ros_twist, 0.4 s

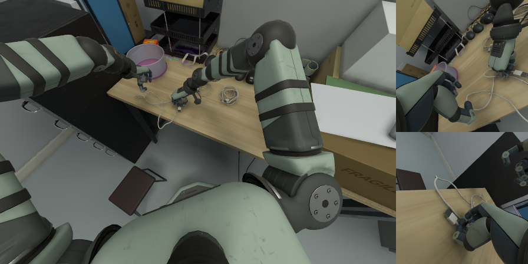R 564 -80 747, 1 4 -100, 41 91 4, 0, tips 15 33 90, 16 44 92, 5 38 53, -8 35 47. L 602 33 878, -2 0 -100, -85 53 2, 22, tips 14 -15 90, 13 -63 91, 5 -36 62, -8 -34 55. Camera 116 -22 1282, 45 -16 -88, -33 -94 0

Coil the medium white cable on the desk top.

right_twist: {linear: {x: -0.016, y: -0.029, z: 0.041}, angular: {x: 0.00, y: -0.01, z: 0.04}}
right_gripper: {position: 0.000}
right_thumb: {thumb_x: 0.000, thumb_y: 0.000, thumb_z: 0.000}
right_index: {index_x: 0.000, index_y: 0.000, index_z: 0.000}
right_middle: {middle_x: 0.000, middle_y: 0.000, middle_z: 0.000}
right_ring: {ring_x: 0.000, ring_y: 0.003, ring_z: -0.001}
left_twist: {linear: {x: 0.000, y: 0.000, z: 0.000}, angular: {x: 0.00, y: 0.00, z: 0.00}}
left_gripper: {position: 0.023}
left_thumb: {thumb_x: 0.000, thumb_y: 0.000, thumb_z: 0.000}
left_index: {index_x: 0.000, index_y: 0.000, index_z: 0.000}
left_middle: {middle_x: 0.000, middle_y: 0.000, middle_z: 0.000}
left_ring: {ring_x: 0.000, ring_y: 0.000, ring_z: 0.000}
